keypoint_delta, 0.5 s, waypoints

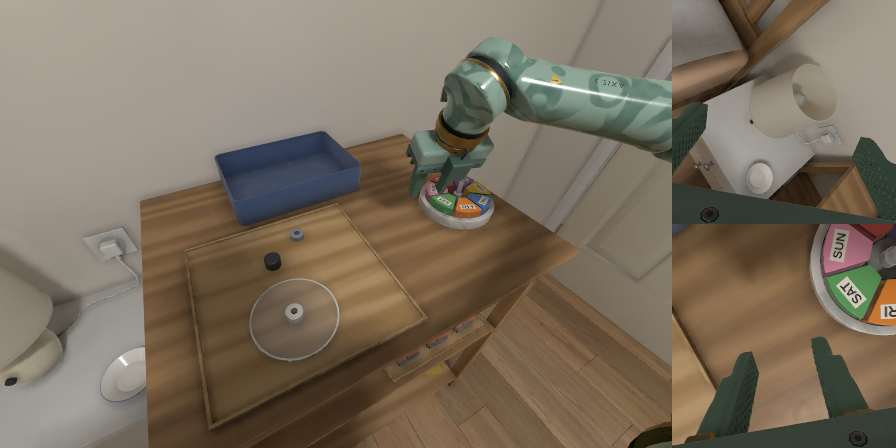R 167 307 427, -5 95 31, 98 -1 19, 42. L -527 58 -40, -55 66 51, 29 -42 86, 110. Base. Head -25 43. Camera 1223, 0 68 73, 100 0 0

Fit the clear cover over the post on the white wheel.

R361503377481501453456502508 L500500500500500500500500500 B500500500
